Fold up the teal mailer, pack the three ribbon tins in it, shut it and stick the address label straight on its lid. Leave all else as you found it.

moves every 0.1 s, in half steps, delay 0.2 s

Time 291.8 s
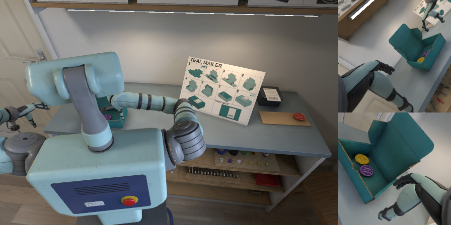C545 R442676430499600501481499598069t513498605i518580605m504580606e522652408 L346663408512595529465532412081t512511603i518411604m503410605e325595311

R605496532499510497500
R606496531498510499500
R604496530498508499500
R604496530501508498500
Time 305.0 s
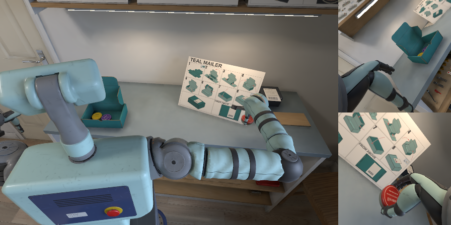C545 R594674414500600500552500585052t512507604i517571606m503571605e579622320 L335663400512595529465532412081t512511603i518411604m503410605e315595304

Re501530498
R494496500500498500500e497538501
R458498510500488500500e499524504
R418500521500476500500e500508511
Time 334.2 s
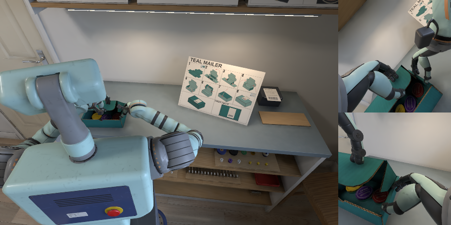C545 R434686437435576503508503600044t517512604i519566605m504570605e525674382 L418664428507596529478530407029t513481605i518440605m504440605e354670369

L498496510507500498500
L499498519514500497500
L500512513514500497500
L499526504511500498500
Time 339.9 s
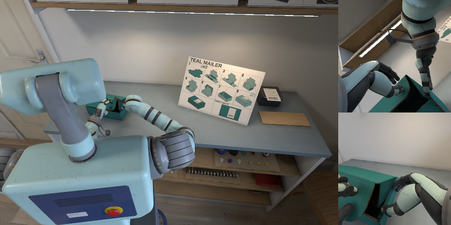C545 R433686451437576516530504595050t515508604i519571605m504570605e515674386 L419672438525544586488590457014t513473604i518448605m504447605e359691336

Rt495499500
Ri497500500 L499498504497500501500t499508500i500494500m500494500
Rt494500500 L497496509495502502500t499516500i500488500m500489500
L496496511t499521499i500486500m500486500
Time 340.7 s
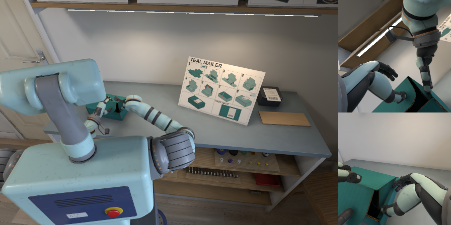C545 R433686451437576516529504595050t515508604i519571605m504570605e516674386 L419673440525547585486588455044t513491604i518435605m503434605e357689339

Ri497500500 L502498511504500500500t500499500
Rt492499500 L504498512503500499500t500496500
Rt492499500 L504496512496500500500t499495501
Rt491499500 L505496515488500504500t500494501
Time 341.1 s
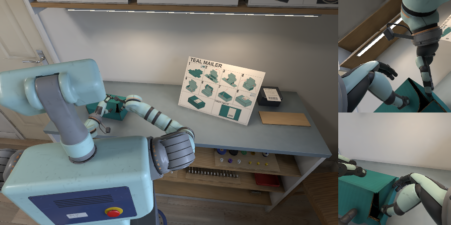C545 R433686451437576516529505596050t514508605i518571605m504570605e516674386 L419673443526545586487589457052t513498604i518433605m503433605e360690340

Ri497499500 L506500519476500508500t500494501
L504502518466500511500t500493500
Rt491499499 L505504515464500512500t500494500e466450564
L505508515466500511500t500495500e476452559
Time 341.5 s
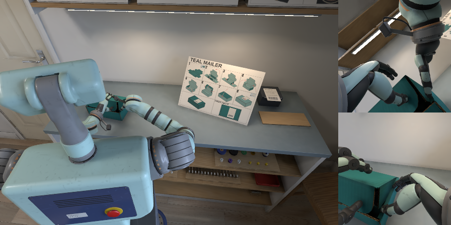C545 R433686451437576516529505596049t514509605i518571605m504570605e516674386 L420673446524554581485584448048t512493604i518433605m503433605e356686347

Rt490499498 L503508514466502511500t500496500e487456553
L504508512466502511500e495462547
Rt490499499 L505510510469500510500t500497500e502466541
L504508508476500508500e504476529
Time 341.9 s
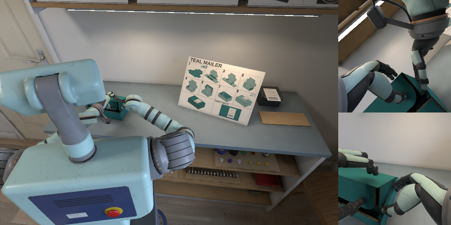C545 R433686451437576516530504595050t513508604i517571605m504570605e515674386 L421676448519577561478564427043t512489604i518433605m503433605e350674362

Le501490513
Lt501497500
Ri499499500 L499500502
hold
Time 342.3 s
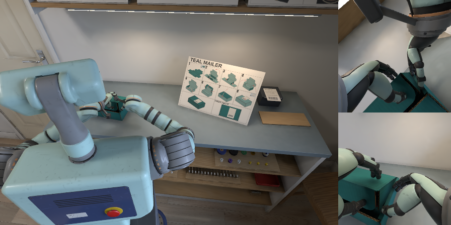C545 R433686451437576516530504595050t513508604i517571605m504570605e515674386 L421677449515585550475552418043t512488604i518433605m503433605e351671366

L501504503496500500500
Rt490499499i499499501 L502510505488500504500
L502514505
L500516500503498499500
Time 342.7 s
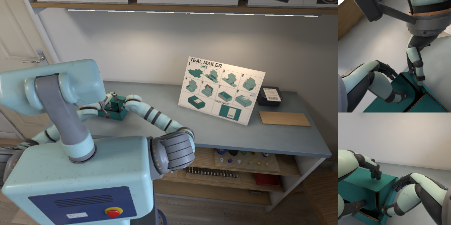C545 R433686451437576516530504595050t513508604i517571605m504570605e515674386 L421679449514588546474548416043t512488604i518433605m503433605e351670367

Rt492499499i499500500 L498514495501500498500
Rt497499500 L495508492484502503500t501498501
L492504493473508509500
Rt499500500 L493506495471514510500
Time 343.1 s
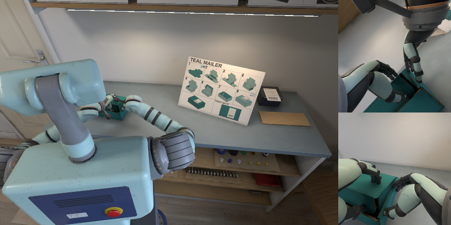C545 R433686451437576516530504595051t507507604i518570606m504570605e516674386 L420681448513590541473543414044t513489605i518432605m503432605e350670367

Rt499500500 L494510493475516510500t500499500m500502500
Rt501501500i497500499 L492512493482518508500t500501499
Rt501501500 L492514493487516506500m500503500
Rt502501500i497500499 L494520493488512504500
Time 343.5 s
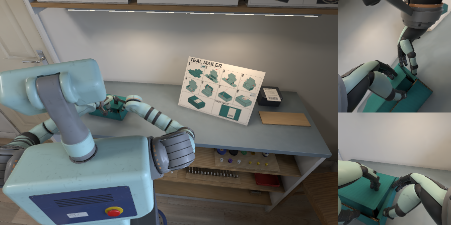C545 R433686451437576516529504595051t508507604i519570606m504570605e516674386 L419684446510596525462527411042t513487605i518432605m503431605e348663371

Rt503501501 L495526496490508503500t500501500i500503500m500506500
Rt503501500i497500500 L497530497490504503500m501508500
Rt503501501 L498532499i501507500m501510500
Rt504500501i498499501 Li501508500m501511500
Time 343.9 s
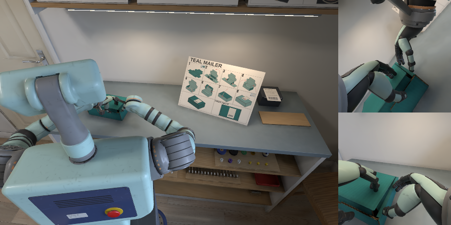C545 R433686450437576516529504596050t510508604i517571605m504570605e516674386 L418684445510598519455522414048t513488604i517428605m503427604e346660372

L498532499490500505500i501509500m501513501
Rt505500501 Li501510500m501514501
Rt505500500 Li501511500m501515501
R497504503t506500500 L500524500i501512500m501516500
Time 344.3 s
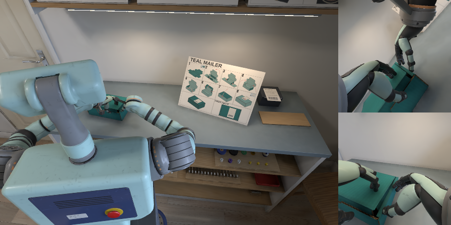C545 R434686450437576516529504596050t510508605i517571606m504570605e516674386 L418684445510598519455522413048t513488605i517428605m503427605e346660372

R503492503499502502500 L499508502i501512500m501517500
R508484518502502507500 L499502502i501512500
R515482542504502512500t499500500i501500500 L498504499i500510499m501516499
R514490548503502514500t497500500 Li500506499
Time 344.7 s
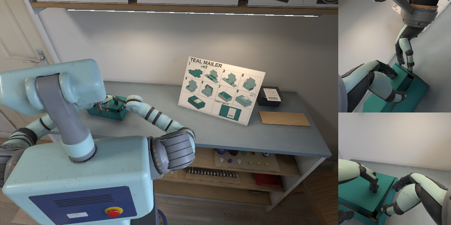C545 R434685453436575517530504595050t516508605i515570606m504570605e517674386 L418683446509598517454520413042t513488605i518435606m504433606e347658374

R507500539504502512500i502500500 Li500502500m500509499
R501504526504500508500 Li500499500m500507499
R498508510e500494504 L499508497497500501500i499497500m500505499
R497512501e502498501 Li499496500
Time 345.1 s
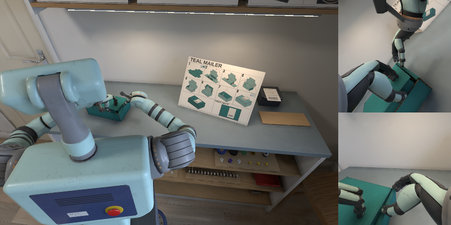C545 R436685462430569519530504595050t513508605i517570606m504570605e517672387 L418683446509598516454518413037t513488605i518440605m504438606e346658374

R496518499m499502501 Li499495500m499503499
R496518499 L499506497503498499500i500496500
L499502497508494495500i500497500m500502499
L499498497514490492500m500501500
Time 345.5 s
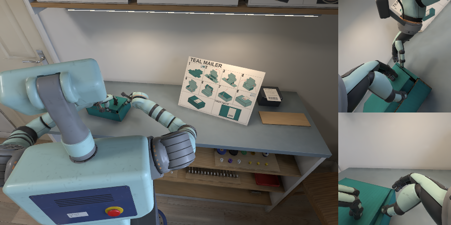C545 R436686462429568519530504595050t516508605i518570606m504571605e518672387 L419683446509598518454519413039t513488605i517435605m503438605e346658374

Rt495500499 L500494500516490491500m500499500
Rt493501499 L506492496519490490500m500496501
Rt492501499 L515494488525488490500m500495500
R497508497t492501500i500501499 L521496482531486490500t500499500m500495500
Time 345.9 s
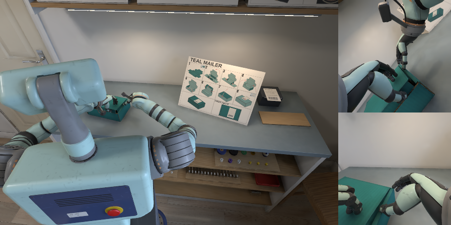C545 R436687462429568519530505595051t517507604i518570606m503571605e518672387 L419682446513595530462532413041t513489605i518434605m503438605e347664369

Rt491501500 L524496481532486488500m500497500
Rt490501500 L523496483532486488500e530554458
Rt489501500 L523496483532486488500e536552456
Rt488501500 L518498485525488490500e531542462
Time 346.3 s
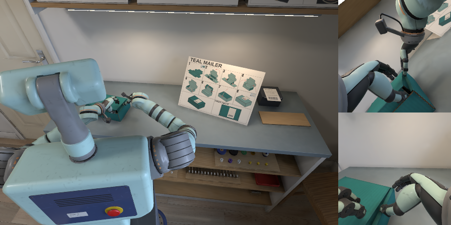C545 R436687462429568519530505595051t517508604i518571605m503571605e518672387 L424681443516584552474554420043t513488605i518433605m503433605e352676360

Rt487501500i500500501 L509498493e516520480
Rt487501499 L503498499504500500500
Rt486501499
Rt486501499i500499500 L498500499
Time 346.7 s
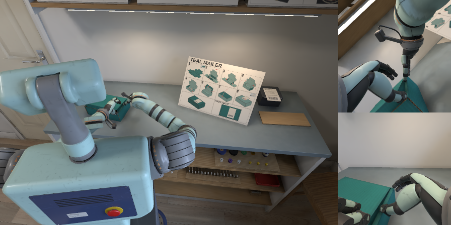C545 R436687462429568519530505595051t516508605i518571605m503571605e518672387 L427680441517577562480564426043t513488605i518433605m503433605e356681356

Rt485501499 L496498500
L490496503500504500500
Rt484501498 L493496508500506500500
L500498517
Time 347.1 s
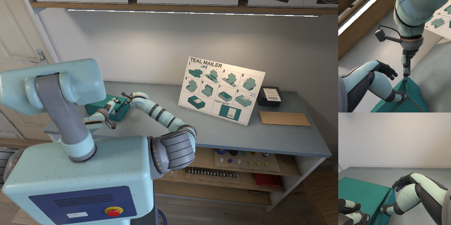C545 R436687462429568519530505595050t516508605i518570605m503571605e518672387 L426680442517577562479564426043t513488605i518433605m503433605e355681356

Rt484501498 L506492519
Rt484501498 L506478513
Rt483501498 L504468508
L502464507
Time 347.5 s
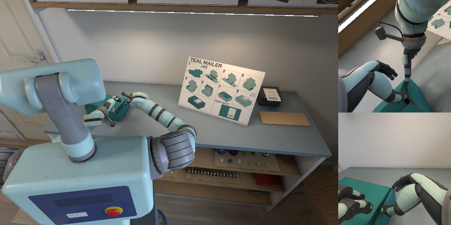C545 R436686462429568518530506595050t515508604i518570605m503571605e518672387 L426678445518577562478564426044t513489605i518433605m503433605e355679359

L503466510
Rt483502498 L504466512
Rt482502498 L503468514
L504472512e500482523
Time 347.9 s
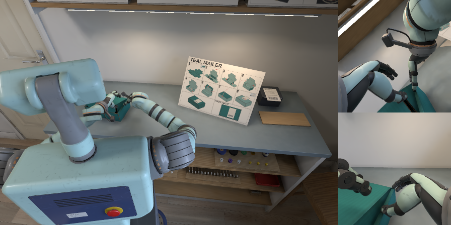C545 R436686462429568518530506595050t514508604i518570605m503571605e518672387 L427671447518577562478564427043t513489605i518433605m503433605e356676363

Rt482502497 L504480500e499490515
L506488483
Rt482501497 L506494479
Rm501499500 L502496488
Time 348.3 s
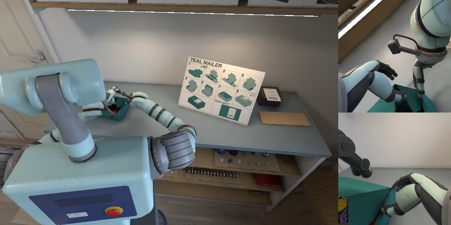C545 R436686462429568518530506595050t514508604i518570605m503571605e518672387 L428667447518577562478564426043t513488605i518433605m503433605e356675366

Rt505499501
Rt511499502i499501500
Rt512499502
Rt509500501i498502500 L501498498
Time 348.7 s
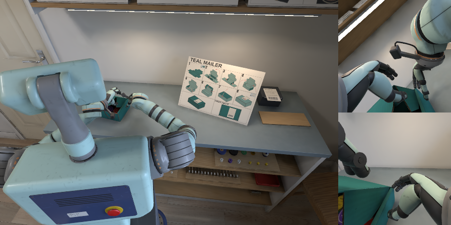C545 R436687462430568520530504595049t503508603i519570605m504570605e518672387 L428667446518577562478564427043t513488605i518433605m503433605e357675365

Rt506500501
R501498498500500500500
Rt505500501
R498498499t505500500
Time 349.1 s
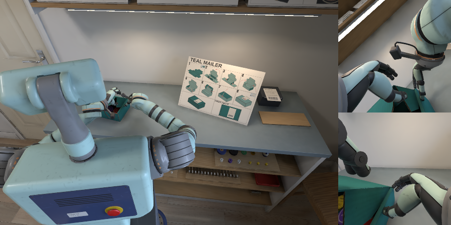C545 R436687462430568520530503595050t509508604i518570605m504570605e518672387 L429667445518577562478564427043t513488605i518433605m503433605e357675365

Rt504500500
Rt503500500 L499496497
Rt501500500i501499500
R500498496t499500500
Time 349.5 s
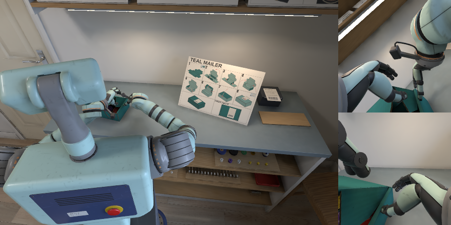C545 R436687462430568520530504595051t515508605i517571605m504570605e518672387 L428667446518577562478564426043t513488605i518433605m503433605e357675365

R498502495t498500500 L501496496
R495504496
R495502496t498500500 L501496498
hold
hold
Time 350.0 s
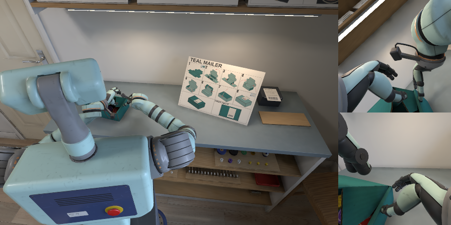C545 R435688462429568520530504595050t513508605i518571605m504570605e517673386 L429666445518577562478564427043t513488605i518433605m503433605e357675365

hold
L479498458503504499500t500504500i500496500m500496500
R499496497 L456500422504506500500t500509500i500490500m500491500
R499482491498504499500 L444510415504508500500t500511500i500489500m500489500
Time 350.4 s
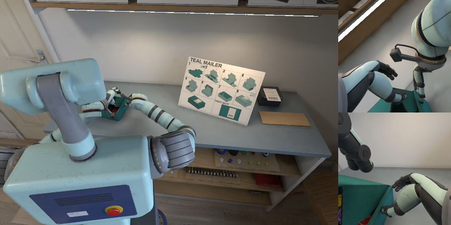C545 R435688462429568520530504595050t513508605i518571605m504570605e517673386 L427666442519576562478565427044t513489605i518433605m503432605e354676362

R498470489497506497500 L436526425505510498500m500492500e414494415
R487476489496504492500 L433546443505512498500
R477490492496500488500 L437562464505512498500
R481500495497500490500 L446574495505510498500
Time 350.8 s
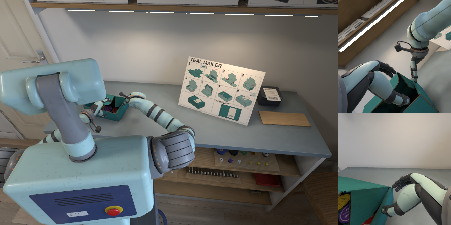C545 R434684460432570520533505594050t513508605i518571605m504570605e515672387 L414672426524573563473568432064t513499605i518422605m503422605e338676344

R491508497498500495500 L461576526505506498500
R499514497 L487550557504504500500
R501518498m499500501 L508520576
R498516499 L510504553500500500500
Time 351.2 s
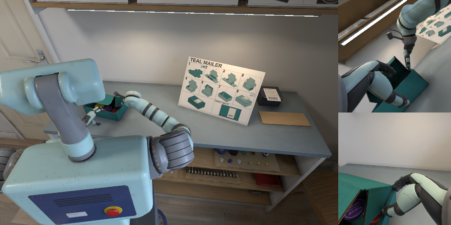C545 R431685459436574520533504594050t513508605i518571605m505570604e512672388 L406686431529570565470571436065t513500605i518422605m503422605e335677336

L504498518
R496510499t497501500
Rt496501500
hold
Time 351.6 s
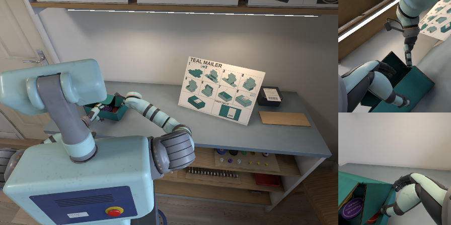C545 R432686459435574519533504594050t515507605i519570605m503571606e512672388 L407687438529570565470571436065t513500605i518422605m503422605e337676341

Rt495501500i498500501
L501498503
Rt494501499 L500500504
Ri498501500 L499500502
Rt494501500
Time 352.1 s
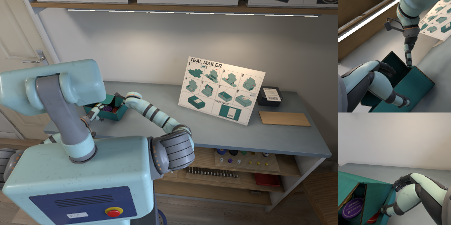C545 R432686459435574520533504594050t515508605i518570606m503570606e512672388 L407687438529570565470571436065t513500605i518422605m503422605e337677342

Rt494501500
Rt493501500
L504486508497502501500
Ri498500499m500500499 L510464519493502502500
L517454530487504506500e482438572
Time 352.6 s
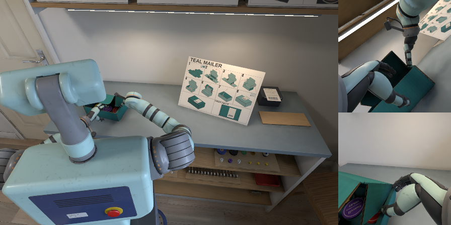C545 R432686459435574519533504594050t514508604i518571606m503571606e512672388 L407687439529571564470571436065t513500605i518422605m503422605e337675343

Rt492501499 L521458535479506509500e482418589
Rt492501500i498500500 L520472537474504514500
L517488536474504514500
Rt492501500m501500501 L514496537474506514500
